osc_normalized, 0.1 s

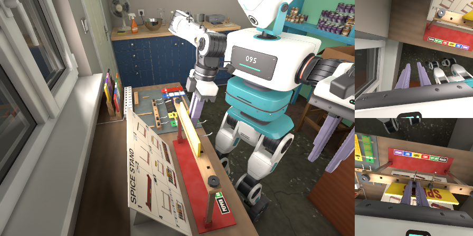R 487 35 262, 19 -9 -98, 42 91 0, 13. L 425 388 342, 1 1 -100, -7 -100 -1, 24. Base. Camera 826 418 664, -47 -65 -60, -80 60 -3

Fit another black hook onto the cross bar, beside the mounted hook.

[-0.001, 0.001, -0.011, 0.000, 0.000, 0.000, 1.00, 0.000, 0.000, 0.000, 0.000, 0.000, 0.000, 0.62, 0.000, 0.000, 0.000]
